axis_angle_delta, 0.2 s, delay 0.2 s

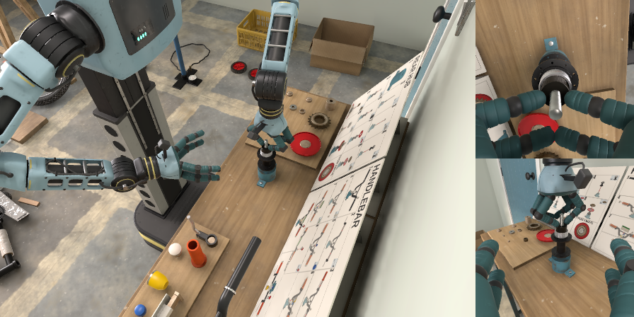R 319 -134 174, 63 76 -17, 77 -64 -1, 112, tips 19 -66 131, 19 66 131, -19 66 131, -19 -66 131. L 443 3 133, 0 0 -100, -98 19 0, 15, tips 19 16 109, 19 -15 109, -19 -7 104, -19 7 104. Base. Camera 706 -572 905, -33 51 -80, 88 48 -7

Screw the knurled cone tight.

right position: 0.0 0.0 0.0; thumb: 0.0 0.0 0.0; index: 0.0 0.0 0.0; middle: 0.0 0.0 0.0; ring: 0.0 0.0 0.0
left position: 1.2 -0.6 -0.2; rotation: 0.01 0.00 -1.00 40.9; gripper: 0.0; thumb: 0.0 -0.7 -0.4; index: 0.0 1.0 -0.6; middle: 0.0 0.0 0.0; ring: 0.0 -0.1 0.0
base: 0.0 0.0 0.0
